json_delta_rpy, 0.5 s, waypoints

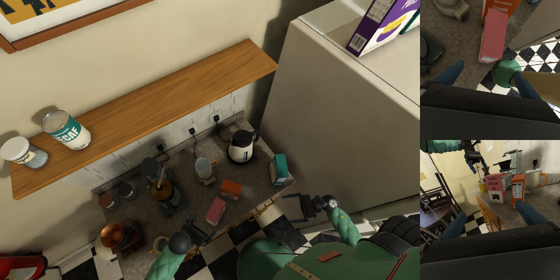R 324 -142 170, 41 91 -7, 91 -41 1, 110. L 465 271 226, 14 -49 -86, -89 -44 10, 110. Camera 332 232 1292, 43 -19 -88, -50 -86 -6

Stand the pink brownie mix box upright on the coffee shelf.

{"right": {"position": {"x": 1.6, "y": -1.1, "z": -0.5}}, "left": {"position": {"x": 38.8, "y": -76.5, "z": -54.2}, "rotation": {"roll": 2.4, "pitch": -5.1, "yaw": 2.7}}}
